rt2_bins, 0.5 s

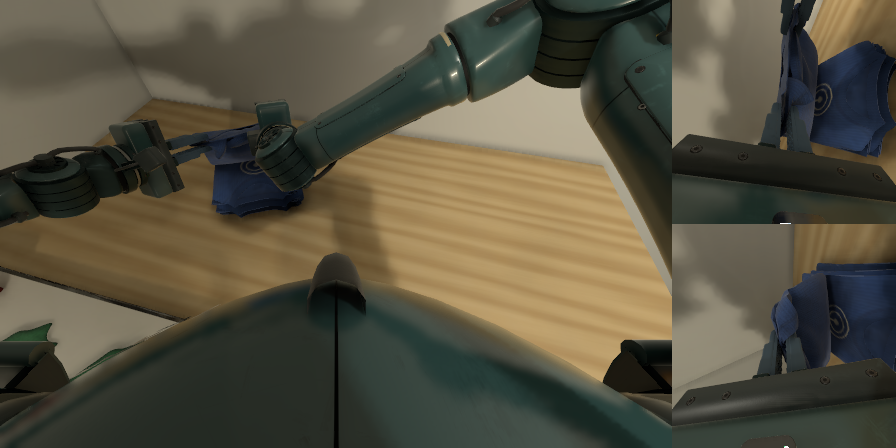R 536 122 190, 88 29 -37, -36 -8 -93, 7. L 499 250 183, 83 -47 -30, -38 -7 -92, 9. Base. Head 0 54. Camera 102 0 481, 58 0 -81, 0 -100 0

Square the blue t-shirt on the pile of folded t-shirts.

0 159 135 155 130 123 127 255 159 136 154 130 124 130 245 128 128 128 128 128
